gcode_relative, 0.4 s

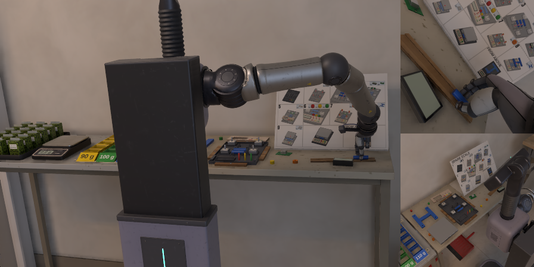R 441 -513 18, 0 0 -100, 99 11 0, 15, tips 13 25 105, 20 52 105, 5 54 105, -8 34 52. Base. Camera -1205 -491 550, 92 31 -25, 30 -95 -8

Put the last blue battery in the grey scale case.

G91 G1 X1.7 Y6.0 Z15.7 A0.0 B0.0 C0.0 S0.0
M100 (ring) 0.0 0.0 -2.0
